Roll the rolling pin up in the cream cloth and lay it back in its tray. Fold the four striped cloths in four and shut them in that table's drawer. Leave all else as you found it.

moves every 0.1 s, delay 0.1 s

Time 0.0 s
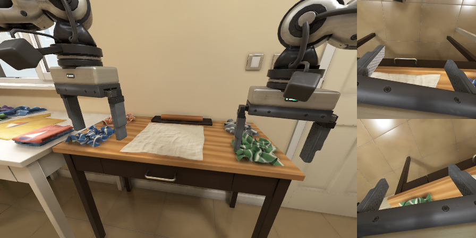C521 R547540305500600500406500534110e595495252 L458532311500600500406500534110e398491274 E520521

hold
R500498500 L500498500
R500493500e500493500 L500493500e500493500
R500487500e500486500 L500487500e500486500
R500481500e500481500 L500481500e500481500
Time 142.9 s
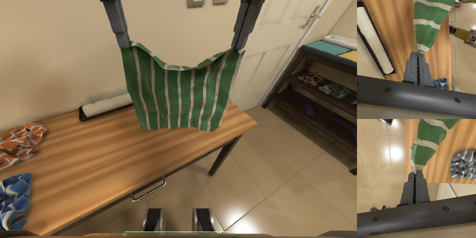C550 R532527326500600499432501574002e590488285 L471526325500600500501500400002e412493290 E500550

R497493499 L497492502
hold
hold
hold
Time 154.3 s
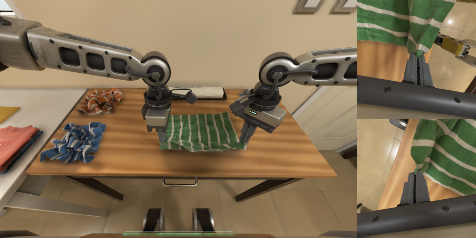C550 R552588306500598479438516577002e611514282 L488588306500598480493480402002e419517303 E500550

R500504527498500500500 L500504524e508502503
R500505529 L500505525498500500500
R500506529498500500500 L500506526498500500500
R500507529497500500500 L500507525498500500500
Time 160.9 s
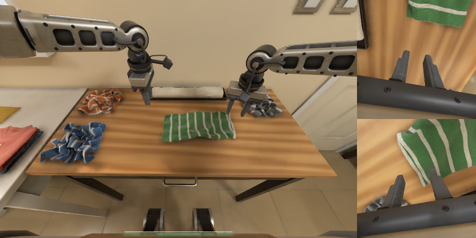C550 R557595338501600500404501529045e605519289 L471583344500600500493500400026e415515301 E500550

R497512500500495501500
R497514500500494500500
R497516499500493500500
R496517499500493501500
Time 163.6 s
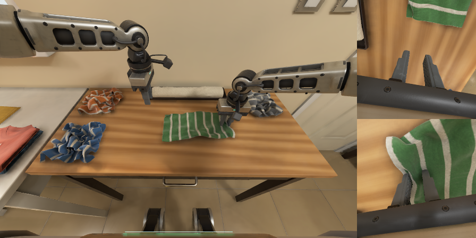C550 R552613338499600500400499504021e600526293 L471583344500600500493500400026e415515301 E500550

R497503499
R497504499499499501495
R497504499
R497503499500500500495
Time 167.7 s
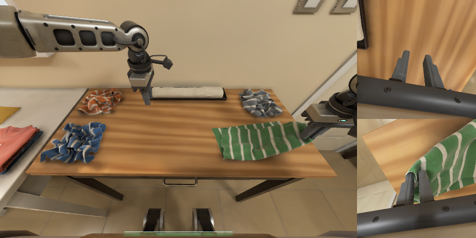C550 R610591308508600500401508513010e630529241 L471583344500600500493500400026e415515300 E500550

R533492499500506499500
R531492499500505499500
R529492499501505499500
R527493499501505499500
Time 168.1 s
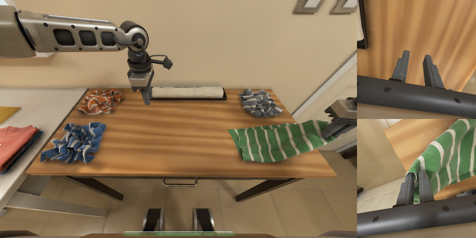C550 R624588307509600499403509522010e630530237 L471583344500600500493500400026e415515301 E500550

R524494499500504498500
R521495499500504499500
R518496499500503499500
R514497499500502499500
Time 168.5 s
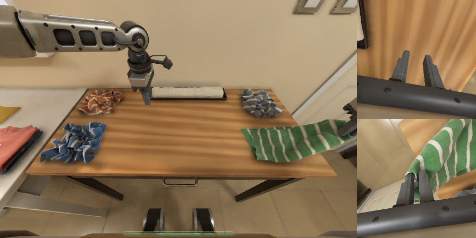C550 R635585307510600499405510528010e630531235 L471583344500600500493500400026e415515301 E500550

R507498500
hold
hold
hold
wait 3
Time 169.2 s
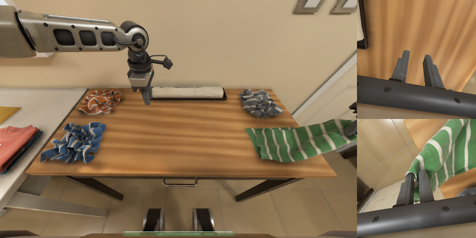C550 R637584307511599499405510529010e630531235 L471583344500600500493500400026e415515301 E500550

E492500
E468497
E435494
E404491
E384489
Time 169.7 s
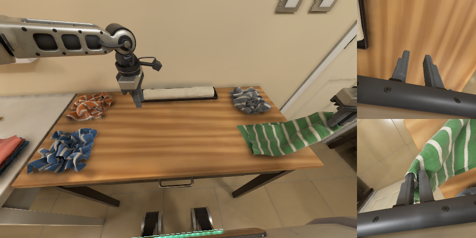C549 R628584322511599500402510518010e629531250 L458584340500600500504500400026e408515290 E493549

E381489
E396490
E427493
hold
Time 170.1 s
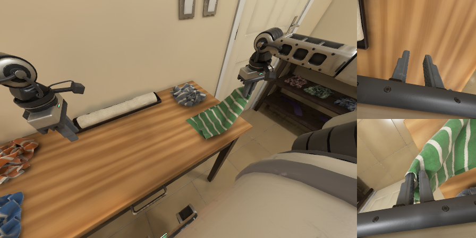C547 R569585371509599505405510469010e604532308 L412585306500600500551500414026e391516238 E465547

hold
hold
hold
hold
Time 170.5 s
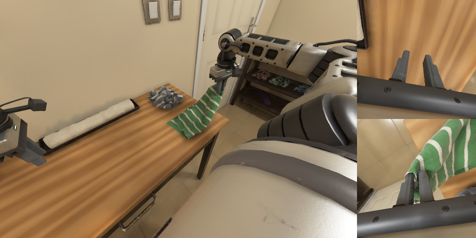C546 R549586379508599506410510457010e593532322 L402585293500600500563500422026e391516223 E457546

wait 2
R499504501
R497507501
R495510501500499500500
R495512502
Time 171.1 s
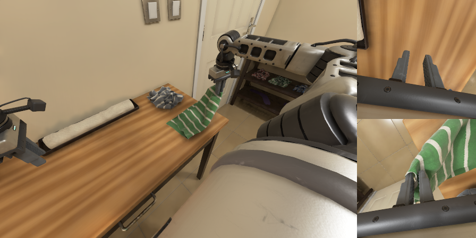C546 R548587379509599506410511457010e592532322 L402585293500600500563500422026e391516223 E457546

R495514503500499500500
R494514503500498500500
R494515502
R494514502500498500500
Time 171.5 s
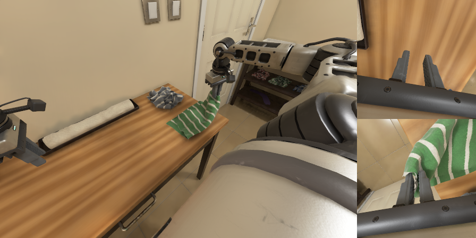C546 R546593380509599506411510455010e590531324 L402585293500600500563500422026e391516223 E457546

R495514503
R496513503500499500500
R498512503500499500500
R499512503500498500500
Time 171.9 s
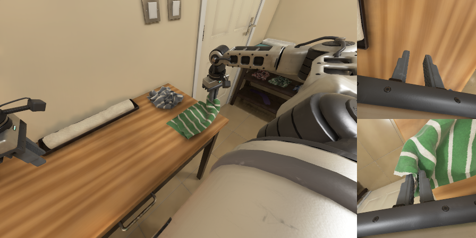C546 R544599381509599506412511453010e588531327 L402585293500600500563500422026e391516223 E457546

R499512503
R499512503500499500500
R500512504500498500500
R502511504
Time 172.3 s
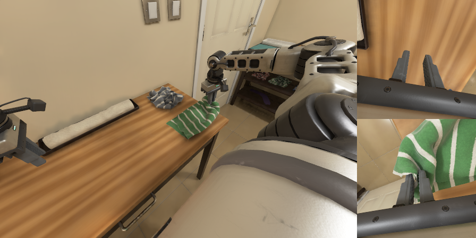C546 R543606383509599506414511451010e585531329 L402585293500600500563500422026e391516223 E457546

R501510504500499500500
R501509503500499500500
R500507503
R501506502500499500500
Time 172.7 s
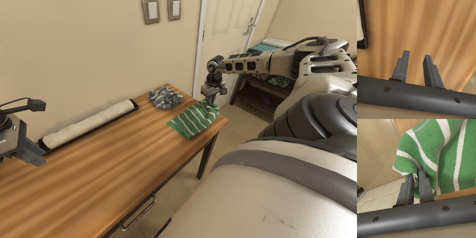C546 R544609385508599506414510449010e584531330 L402585293500600500563500422026e391516223 E457546

hold
R500501500
hold
hold
hold
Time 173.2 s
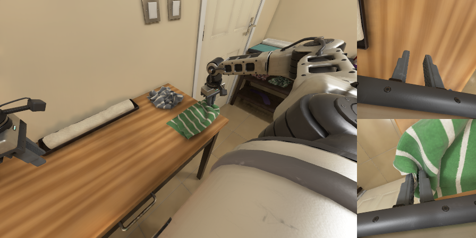C546 R544611385508599506415510448010e583531330 L402585293500600500563500422026e391516223 E457546

hold
R500499500500500500510
hold
R500499500
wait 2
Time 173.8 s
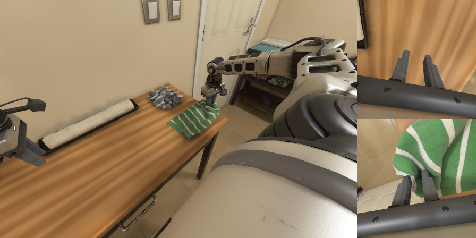C546 R544611385508599506415510448020e583531330 L402585293500600500563500422026e391516223 E457546

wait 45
R500499500500500500510
hold
R500496500
R500492500
R499487500
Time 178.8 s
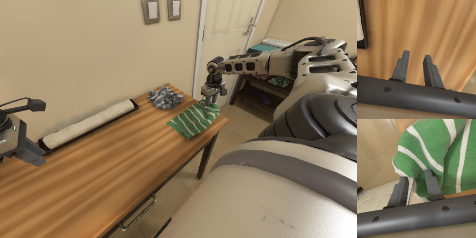C546 R544610385508599506415510448030e584531330 L402585293500600500563500422026e391516223 E457546

R499482499
R499479499
R499479499
R499482500
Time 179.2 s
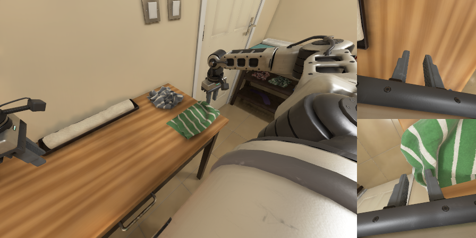C546 R543602385508599506415510449030e585530329 L402585293500600500563500422026e391516223 E457546

R499486499
R497492498500500500497
R493497495
R487499492499500501496
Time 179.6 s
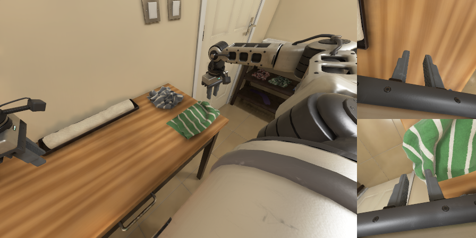C546 R543596384508599507415510449028e586530328 L402585293500600500563500422026e391516223 E457546

R481500488
R476501484499501501497
R472501481499501502500
R469500479498501502500
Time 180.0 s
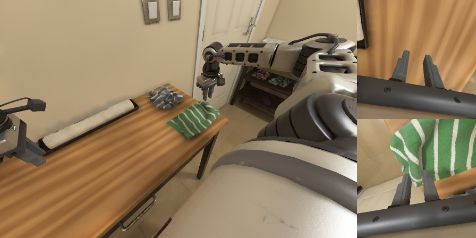C546 R535596379507600505414509449021e585530329 L402585293500600500563500422026e391516223 E457546

R467500478498502502500
R466500478498502502495e486493509 Le500500500
R466500478498501502500
R468500480498501502497
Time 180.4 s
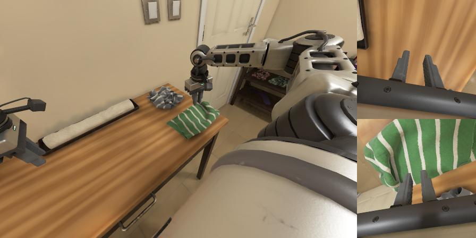C546 R520596369504600503413505451016e580528332 L402585293500600500563500422026e391516223 E457546

R472501482498501502500
R476501484499501502497
R481500487
R488500492499500501500
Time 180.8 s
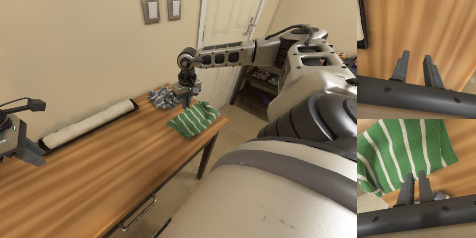C546 R508596361502600501412502452010e573526336 L402585293500600500563500422026e391516223 E457546

R495500497
hold
hold
R500505500500498500500
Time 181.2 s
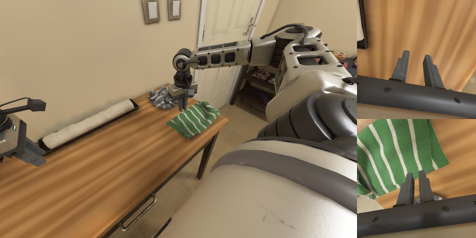C546 R505596359501600500412501452010e571526337 L402585293500600500563500422026e391516223 E457546

R499511500500496500500
R498516500500495500500
R498518499500494500500
R498519499500494500500
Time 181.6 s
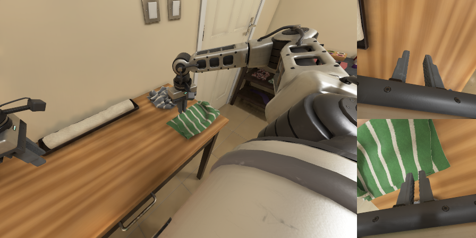C546 R504602359501600500415501447010e569528338 L402585293500600500563500422026e391516223 E457546

R497519499500494500500
R498517499500495500500e492502503
R499515499500497500500e495500502
R499512499
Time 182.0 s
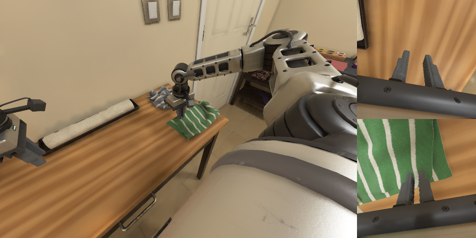C546 R503609358501600500420501441010e567529339 L402585293500600500563500422026e391516223 E457546

R499510500
R500507500 L500500500
R500505500
R498503499
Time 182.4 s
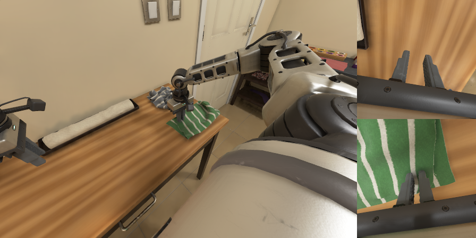C546 R503613358501600500420501440010e566529340 L402585293500600500563500422026e391516223 E457546

R497501498
R496500497
R496500497
R494500496
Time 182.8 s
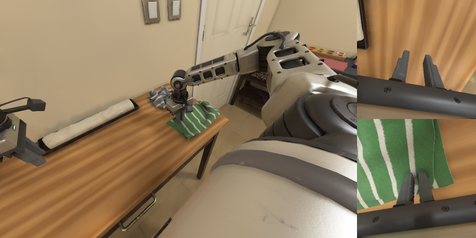C546 R502614357501600500420501440010e565530340 L402585293500600500563500422026e391516223 E457546

R493500495
R493500495
R493500496
R492500495
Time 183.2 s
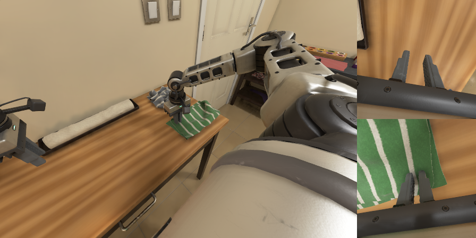C546 R499614356501600500420501440010e562530341 L402585293500600500563500422026e391516223 E457546

R493500495
R494500496
R494500497
R494500497
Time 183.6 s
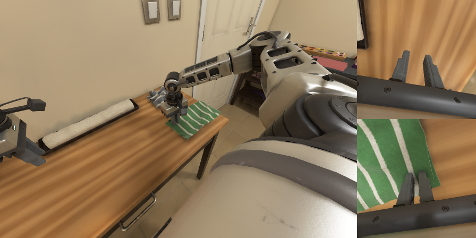C546 R496614354501600500420501440010e560530342 L402585293500600500563500422026e391516223 E457546

R496500498
hold
hold
hold
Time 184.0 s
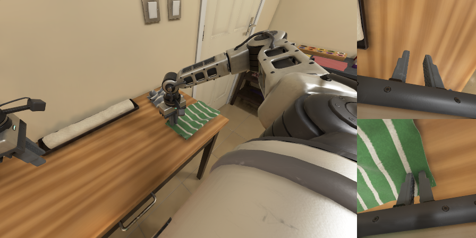C546 R494614353501600500420501440010e559530342 L402585293500600500563500422026e391516223 E457546

hold
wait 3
R500495499
R500489499
R500487500
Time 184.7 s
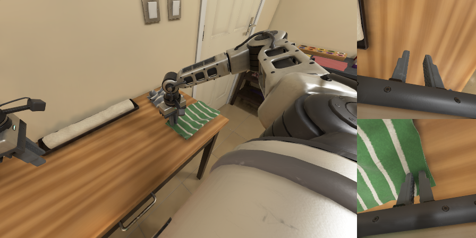C546 R494613353501600500420501440010e559529342 L402585293500600500563500422026e391516223 E457546

R500489500500500500512
R501492498500498500500
R504495495500497500512
R507497492500496500500
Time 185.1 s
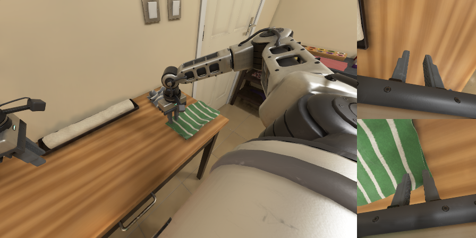C546 R495608352501600500421501438034e561528341 L402585293500600500563500422026e391516223 E457546

R509498490500495500513
R510498489500494500500
R510498488500494500512
R508499490500494500500
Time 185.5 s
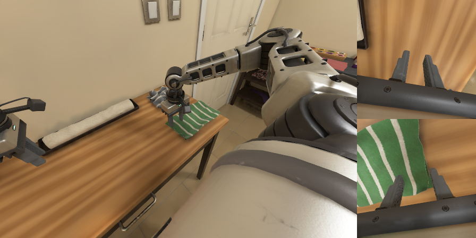C546 R498607348501600500426501433048e565528340 L402585293500600500563500422026e391516223 E457546

R506499493500496500500
R503500496500498500500
hold
hold
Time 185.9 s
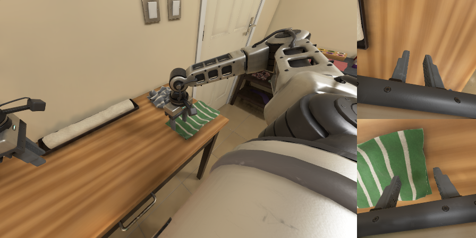C546 R501607345501600500430501429060e568528339 L402585293500600500563500422026e391516223 E457546

R500500500
hold
R501504500
R501508500
R500512500e494499502
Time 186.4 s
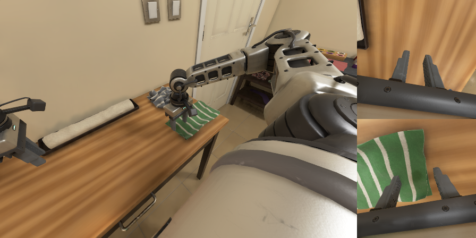C546 R501608345501600500430501429060e568529339 L402585293500600500563500422026e391516223 E457546

R500513500
R500511500
R500510500
hold
